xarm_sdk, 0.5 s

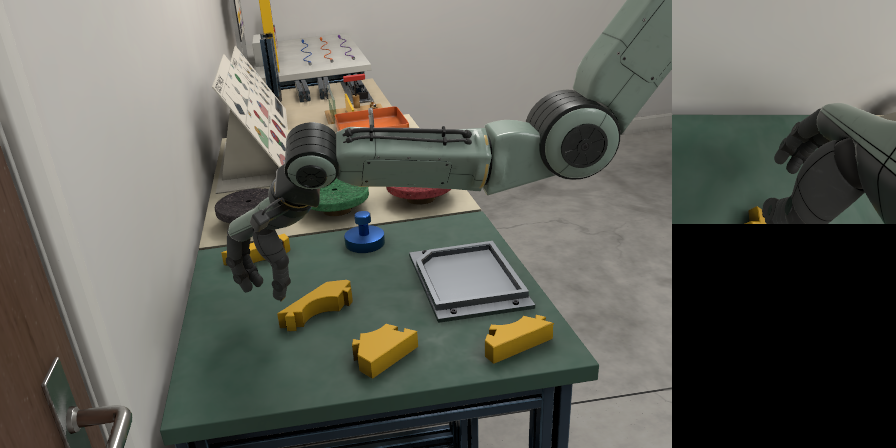R 748 152 75, 0 0 -100, 92 -40 0, 43, tips 19 25 148, 31 88 150, 8 87 150, -13 48 80. Base. Camera 328 926 582, 31 -85 -43, -95 -30 -10
arm.set_servo_cartesian([747.9, 152.1, 74.5, 179.8, 0.0, 66.3])
arm.set_gripper_position(317)
arm.move_thumb(19.1, 25.3, 148.4)
arm.move_index(30.5, 87.6, 149.8)
arm.move_middle(7.8, 87.0, 150.1)
arm.move_ring(-13.2, 48.2, 80.1)
base.move(0.0, 0.0, 0.0)

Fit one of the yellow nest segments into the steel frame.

arm.set_servo_cartesian([706.8, 121.4, 75.4, 179.8, 0.0, 65.8])
arm.set_gripper_position(318)
arm.move_thumb(19.2, 24.9, 148.5)
arm.move_index(30.6, 87.8, 149.8)
arm.move_middle(7.8, 87.2, 150.2)
arm.move_ring(-13.2, 48.2, 80.2)
